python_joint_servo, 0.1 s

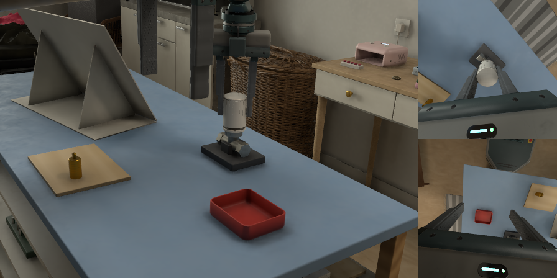R joints 100 45 -83 124 104 -98 80, 484 -198 274, 0 0 -100, 0 100 0, 128. L joints 86 5 -89 50 -93 88 97, 766 27 116, 0 0 -100, 79 -62 0, 49. Torso joints 744. Camera 138 -801 457, 52 77 -37, 83 -55 3
right.servo_j([1.750, 0.784, -1.448, 2.160, 1.814, -1.705, 1.400])
right.gripper.move(0.128)
left.servo_j([1.505, 0.083, -1.557, 0.866, -1.627, 1.529, 1.686])
left.gripper.move(0.049)
torso.move(0.744)

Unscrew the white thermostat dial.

left.servo_j([1.502, 0.083, -1.550, 0.867, -1.634, 1.533, 2.289])
left.gripper.move(0.039)
